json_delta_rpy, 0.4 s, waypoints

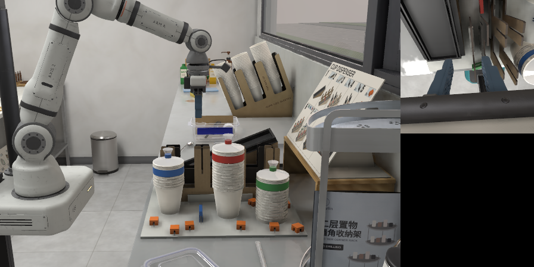R 531 157 266, -1 0 -100, 3 -100 0, 40. Camera 602 -1214 573, -5 96 -26, 100 5 -1

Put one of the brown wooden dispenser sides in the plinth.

{"arm": {"position": {"x": 90.3, "y": -53.3, "z": -42.9}, "rotation": {"roll": -0.1, "pitch": -0.7, "yaw": 0.9}, "grip": 0.20}}
